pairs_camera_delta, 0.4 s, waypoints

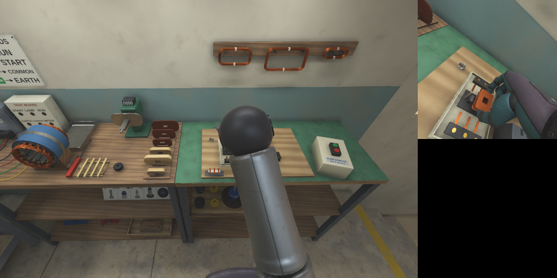R 116 21 920, -5 72 69, -1 -69 72, 26, tips 15 18 124, 16 74 125, 6 45 63, -10 43 56, -22 42 51. Camera 729, 0 -72 -69

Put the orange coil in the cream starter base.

position x=+0 y=+4 z=+5 grip=-15 thumb thumb_x=+1 thumb_y=+18 thumb_z=-3 index index_x=+2 index_y=-16 index_z=-4 middle middle_x=+0 middle_y=+0 middle_z=+0 ring ring_x=+0 ring_y=+0 ring_z=+0 little little_x=+0 little_y=+0 little_z=+0
